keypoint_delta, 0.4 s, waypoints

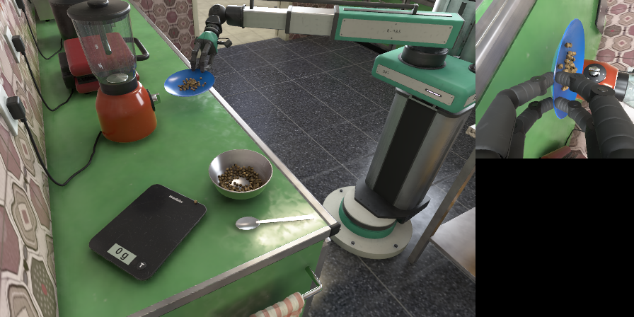R -140 513 1101, -26 53 -81, -17 -85 -50, 0, tips 18 -5 146, 18 8 147, -18 6 146, -18 -7 145. Camera 598, 0 65 76, 100 0 0

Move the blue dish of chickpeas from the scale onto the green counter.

R486502519500506505500507504t500522487i500464475m500470480r500527485
